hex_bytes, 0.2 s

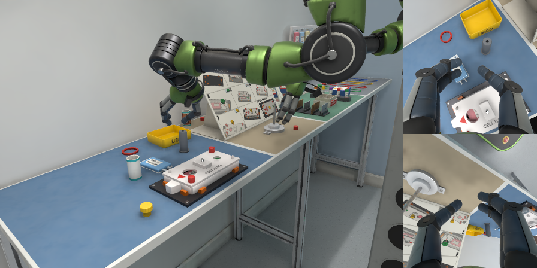R 257 300 960, -33 94 9, -14 5 -99, 28, tips 0 -23 145, 12 22 147, -12 23 146. L -84 252 828, -33 79 52, 94 22 26, 28, tips 0 23 145, 12 -23 146, -12 -22 147. Base. Camera 1248, -2 34 94, 100 5 0

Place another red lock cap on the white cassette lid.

7F97FD806800800800C5F8008008008008008008008008008027FA809800800800C5B80080080080080080080080080092A9386D4
